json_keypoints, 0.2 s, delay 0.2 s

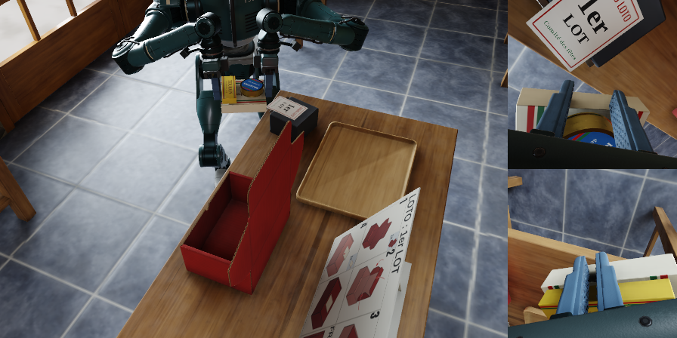R 468 -60 147, 25 4 -97, -97 7 -25, 9. L 461 96 147, 24 -5 -97, 97 1 24, 38. Base. Camera 1558 19 925, -70 1 -71, 6 100 -4
{"right": {"points": [438.1, -64.3, 263.4, 482.3, -61.0, 150.9, 454.0, -58.9, 143.7]}, "left": {"points": [431.6, 102.0, 263.5, 489.0, 96.5, 154.4, 432.5, 95.9, 140.2]}, "base": [0.0, 0.0, 0.000]}

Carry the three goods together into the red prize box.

{"right": {"points": [435.7, -59.7, 265.6, 480.4, -51.3, 153.6, 451.7, -49.2, 146.2]}, "left": {"points": [429.8, 96.5, 265.2, 487.6, 86.0, 156.6, 431.1, 85.9, 142.2]}, "base": [2.9, -14.0, 0.007]}
